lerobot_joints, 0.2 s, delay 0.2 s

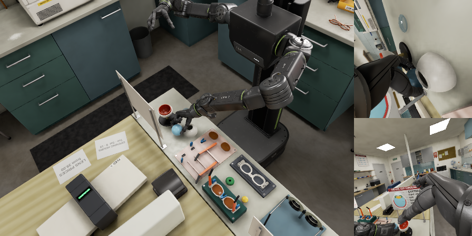R joints 24 73 16 132 87 -48 70, 439 -225 358, 34 84 -42, 90 -17 39, 81, tips 13 -10 103, 18 89 104, 3 90 105, -11 90 102, -24 88 86. L joints 105 27 -128 102 23 -29 16, 610 46 29, 82 17 -55, -5 97 22, 46, tips 13 -10 104, 20 -69 105, 5 -70 105, -8 -34 50, -18 -33 45. Torso joints 694. Base. Camera 924 672 1021, -28 -54 -79, -79 59 -13
{"right_j1.pos": 24.2, "right_j2.pos": 72.8, "right_j3.pos": 15.8, "right_j4.pos": 131.6, "right_j5.pos": 87.3, "right_j6.pos": -48.2, "right_j7.pos": 69.6, "right_grip.pos": 100, "right_thumb_x.pos": 12.5, "right_thumb_y.pos": -10.4, "right_thumb_z.pos": 103.3, "right_index_x.pos": 17.8, "right_index_y.pos": 89.0, "right_index_z.pos": 104.3, "right_middle_x.pos": 3.3, "right_middle_y.pos": 89.6, "right_middle_z.pos": 105.3, "right_ring_x.pos": -10.6, "right_ring_y.pos": 89.9, "right_ring_z.pos": 102.2, "right_little_x.pos": -23.7, "right_little_y.pos": 87.8, "right_little_z.pos": 85.8, "left_j1.pos": 105.4, "left_j2.pos": 27.0, "left_j3.pos": -128.0, "left_j4.pos": 102.5, "left_j5.pos": 22.9, "left_j6.pos": -29.0, "left_j7.pos": 16.4, "left_grip.pos": 58, "left_thumb_x.pos": 12.7, "left_thumb_y.pos": -10.5, "left_thumb_z.pos": 104.5, "left_index_x.pos": 20.1, "left_index_y.pos": -69.2, "left_index_z.pos": 105.0, "left_middle_x.pos": 5.4, "left_middle_y.pos": -69.7, "left_middle_z.pos": 105.3, "left_ring_x.pos": -8.0, "left_ring_y.pos": -33.7, "left_ring_z.pos": 49.7, "left_little_x.pos": -17.7, "left_little_y.pos": -33.3, "left_little_z.pos": 44.9, "t1.pos": 694.0, "forward.pos": 0.0, "left.pos": 0.0, "turn_left.pos": 0.0}

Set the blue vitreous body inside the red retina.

{"right_j1.pos": 24.2, "right_j2.pos": 72.8, "right_j3.pos": 15.9, "right_j4.pos": 131.6, "right_j5.pos": 87.3, "right_j6.pos": -48.2, "right_j7.pos": 69.7, "right_grip.pos": 100, "right_thumb_x.pos": 12.5, "right_thumb_y.pos": -10.3, "right_thumb_z.pos": 103.3, "right_index_x.pos": 17.8, "right_index_y.pos": 89.0, "right_index_z.pos": 104.3, "right_middle_x.pos": 3.3, "right_middle_y.pos": 89.6, "right_middle_z.pos": 105.3, "right_ring_x.pos": -10.6, "right_ring_y.pos": 89.9, "right_ring_z.pos": 102.2, "right_little_x.pos": -23.7, "right_little_y.pos": 87.8, "right_little_z.pos": 85.8, "left_j1.pos": 106.9, "left_j2.pos": 28.3, "left_j3.pos": -126.6, "left_j4.pos": 103.1, "left_j5.pos": 26.5, "left_j6.pos": -28.4, "left_j7.pos": 18.2, "left_grip.pos": 39, "left_thumb_x.pos": 12.8, "left_thumb_y.pos": -22.7, "left_thumb_z.pos": 102.8, "left_index_x.pos": 19.7, "left_index_y.pos": -64.2, "left_index_z.pos": 105.1, "left_middle_x.pos": 5.3, "left_middle_y.pos": -62.7, "left_middle_z.pos": 104.4, "left_ring_x.pos": -8.0, "left_ring_y.pos": -34.2, "left_ring_z.pos": 48.0, "left_little_x.pos": -17.7, "left_little_y.pos": -34.2, "left_little_z.pos": 43.3, "t1.pos": 694.1, "forward.pos": 0.2, "left.pos": 0.1, "turn_left.pos": 0.0}
